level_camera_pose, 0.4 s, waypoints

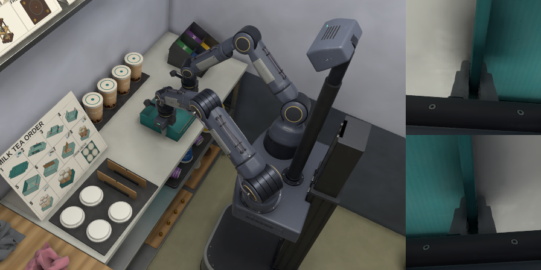R 61 1537 1447, 1 100 0, 48 0 88, 9. L -34 1536 1268, 1 100 -1, 47 0 88, 9. Base. Camera 1564, 7 77 63, 100 -9 0
R515884612501600500548500588009 L492884567501600499547500588009 B500500500

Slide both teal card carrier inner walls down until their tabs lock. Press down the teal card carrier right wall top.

R515888612501600500547499588007 L491888567500600500546500589007
